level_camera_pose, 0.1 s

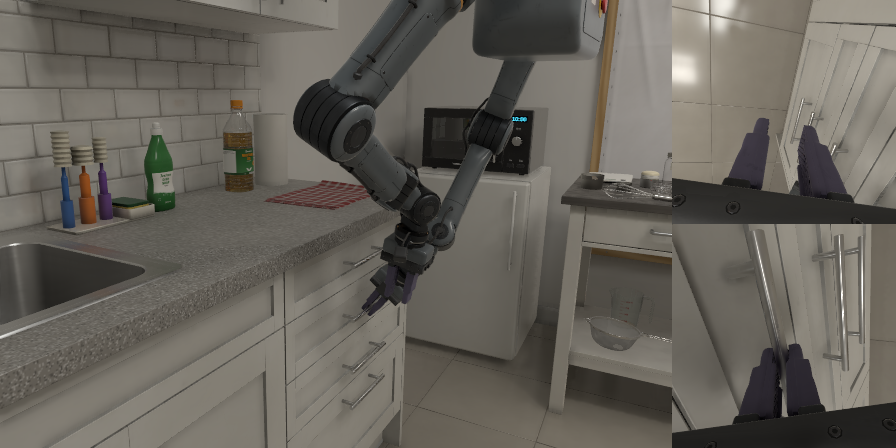R 95 567 1379, -53 79 30, 69 61 -39, 12. L 136 421 1108, -14 97 17, -85 -21 48, 30. Base. Camera 1220, 0 24 97, 100 -1 0
R524642595447579530569561461012 L534605527486597517415479548030 B500500500

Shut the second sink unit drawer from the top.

R524642595447579530569561461027 L534605527486597518415479548030
